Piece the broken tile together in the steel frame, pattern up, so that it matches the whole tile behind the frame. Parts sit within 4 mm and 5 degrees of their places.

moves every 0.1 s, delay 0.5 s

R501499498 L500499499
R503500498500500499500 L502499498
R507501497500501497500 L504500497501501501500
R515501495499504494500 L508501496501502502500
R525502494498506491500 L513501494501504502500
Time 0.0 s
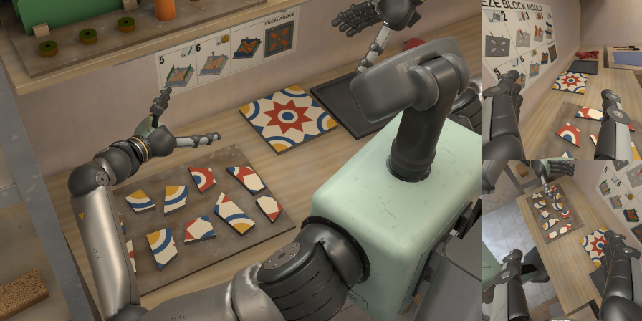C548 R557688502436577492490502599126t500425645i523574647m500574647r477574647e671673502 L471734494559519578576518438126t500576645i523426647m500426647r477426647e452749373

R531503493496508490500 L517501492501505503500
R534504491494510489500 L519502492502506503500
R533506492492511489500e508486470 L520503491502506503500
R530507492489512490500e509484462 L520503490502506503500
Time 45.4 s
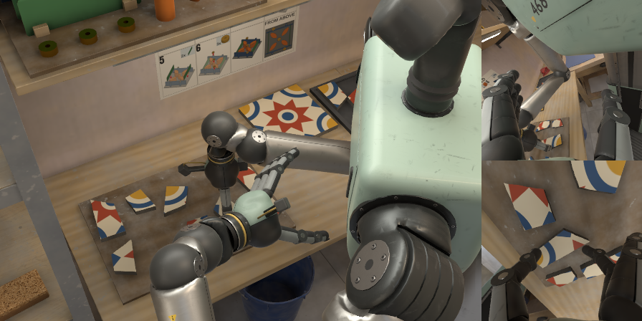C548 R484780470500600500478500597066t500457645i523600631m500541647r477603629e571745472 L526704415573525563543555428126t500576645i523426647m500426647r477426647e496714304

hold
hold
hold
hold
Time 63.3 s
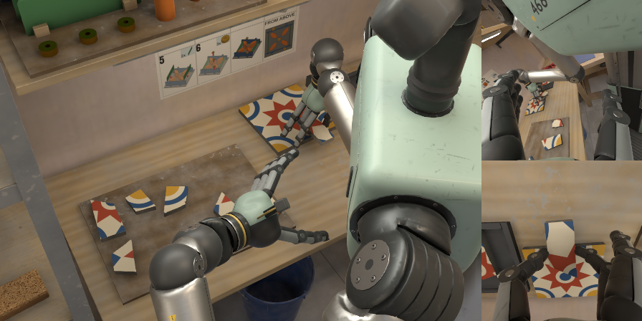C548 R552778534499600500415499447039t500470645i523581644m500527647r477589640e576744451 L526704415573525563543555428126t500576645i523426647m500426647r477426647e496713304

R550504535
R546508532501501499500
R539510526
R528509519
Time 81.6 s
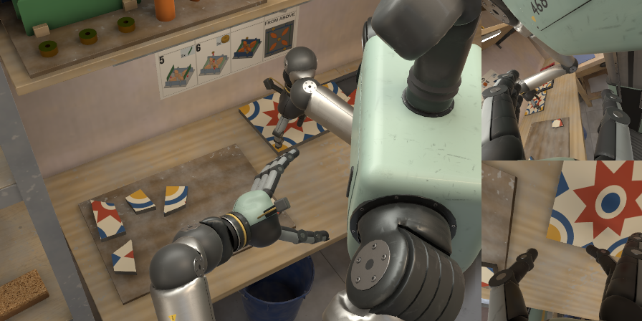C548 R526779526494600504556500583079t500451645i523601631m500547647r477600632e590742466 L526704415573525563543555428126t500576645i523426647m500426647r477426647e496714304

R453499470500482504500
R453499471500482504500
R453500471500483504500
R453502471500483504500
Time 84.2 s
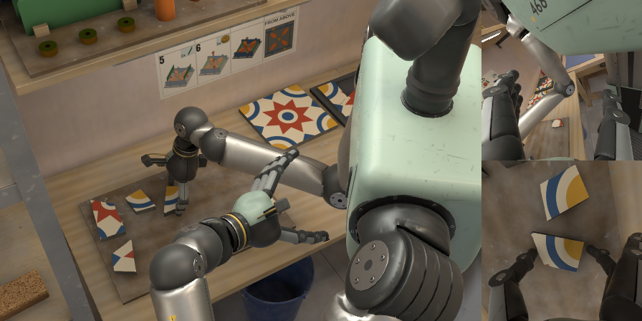C548 R459788485477597493473500596079t500451645i523601631m500547647r477600632e554744455 L526704414573525563543555428126t500576645i523426647m500426647r477426647e496714304

Rm500495500
Rt500497500m500495500r500503497
Rm500495500
Rm500495500
Rt500500499m500499500
Rt500505499i500501499m500495499r500503498
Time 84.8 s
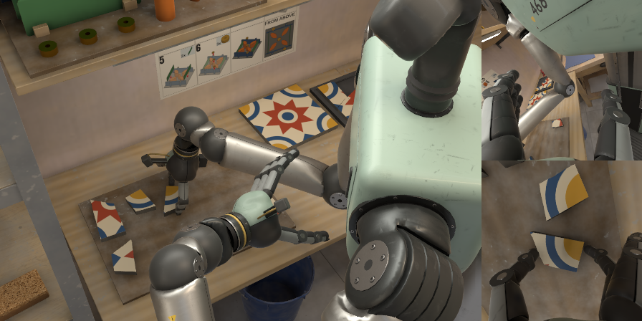C548 R459788485477597493473500596071t500454645i523600631m500543647r477600632e555744455 L526704414573525563543555428126t500576645i523426647m500426647r477426647e496714304

Rt500508500i500498501m500490499r500499500
Rt500509500i500495504m500487498r500496503
Ri500494505r500494505
R501497499t500510500i500495504m500486498r500494505
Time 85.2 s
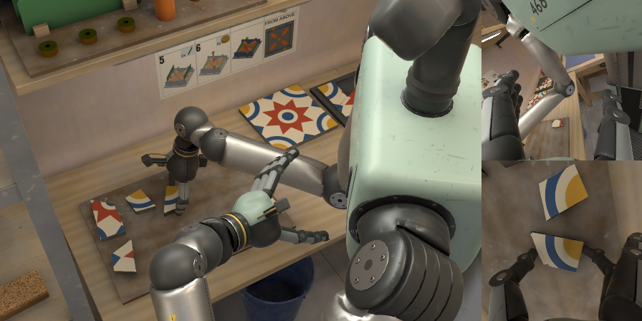C548 R459788485477597493473500596069t500452645i523600631m500539647r477599632e555744455 L526704415573525563543555428126t500576645i523426647m500426647r477426647e496714304

R501492499i500497502m500485498r500493505
R501486500t500510499i500497502r500494504
R501482500r500495504
R504482501500503500500i500497502r500494503
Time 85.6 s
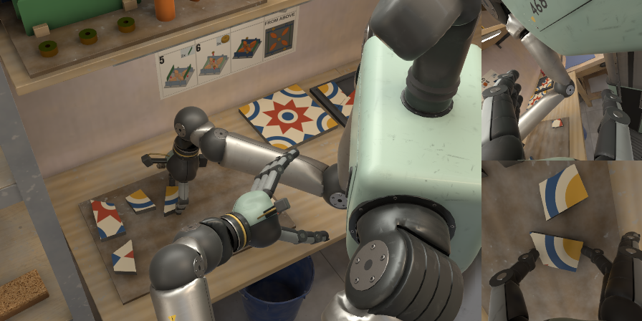C548 R459788485477597493473500596065t500455645i523593637m500537647r477597634e555744455 L526704414573525563543555428126t500576645i523426647m500426647r477426647e496714304

R510484504500508500500
R522487510500514500500
R538489520500520500500r500495502
R550493525500525500500r500494503
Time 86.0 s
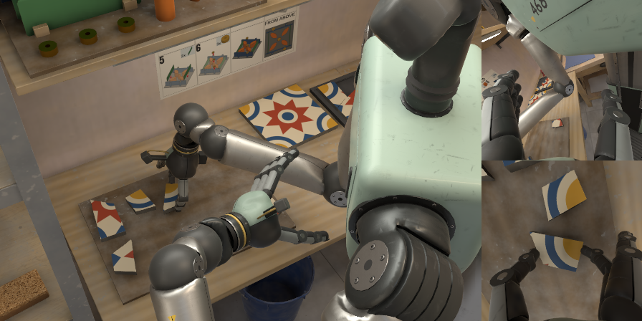C548 R459783485477597493473500596064t500455645i523590639m500537647r477589640e555744458 L526704414573525563543555428126t500576645i523426647m500426647r477426647e496714304

R554497527500528500500
R555499528500530500500
R554499528500530500500
R553499528500531500500
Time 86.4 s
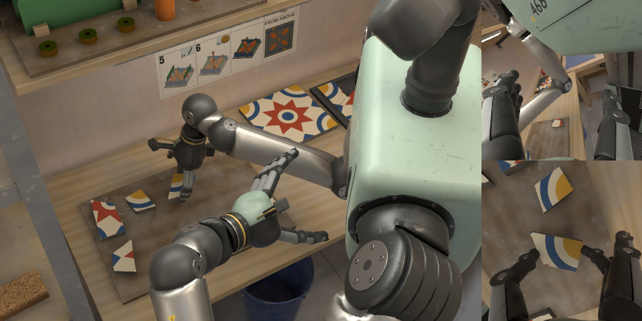C548 R468778490476597499494500600064t500455645i523587641m500537647r477583642e564745463 L526704414574525563543555428126t500576645i523426647m500426647r477426647e496714304

R553499529500531500500
R554499529500531499500
R554499529500531499500
R553499529500531500500
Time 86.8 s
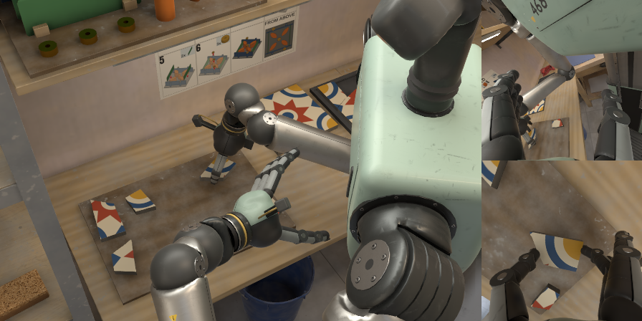C548 R492777503477597509538500593064t500455645i523587641m500537647r477578645e584743467 L526704415573525563543555428126t500576645i523426647m500426647r477426647e496714304

R553500529500531500500
R554500529501531499500
R553499529501531499500
R553499531500531499500e510495502
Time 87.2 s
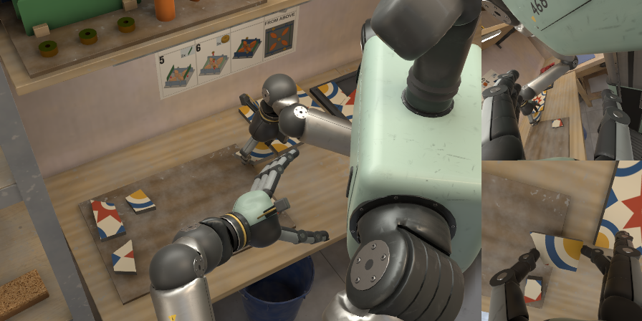C548 R516777516484597518576501564064t500455645i523587641m500537647r477578645e600739467 L526704415573525563543555428126t500576645i523426647m500426647r477426647e496714304

R554499531500531499500e507496504
R554500531501531500500e506497507
R554500531501531500500e504498510
R553499531500530499500
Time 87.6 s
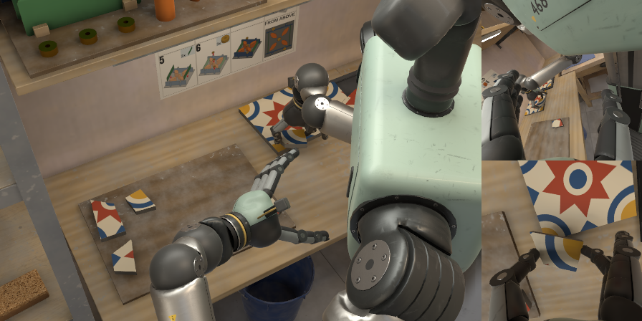C548 R537777527492597523596501528064t500455645i523587641m500537647r477578645e605736463 L526704415573525563543555428126t500576645i523426647m500426647r477426647e496714304

R553499531500530499500
R554498532501528499500e494502512
R554498531501525499500
R554500530500518499500
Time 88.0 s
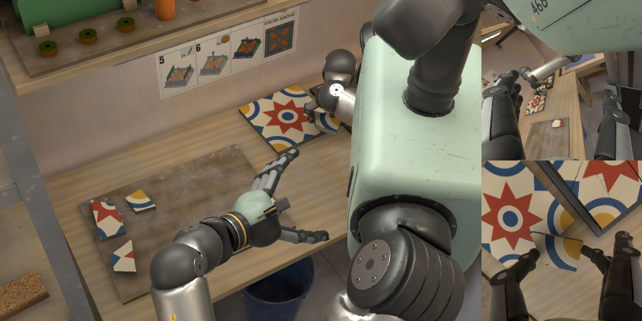C548 R564777542505597524597501475064t500455645i523587641m500537647r477578645e608735464 L526704415573525563543555428126t500576645i523426647m500426647r477426647e496714304

R555503532501511499500
R551508529501506499500
R542512523
R531512516
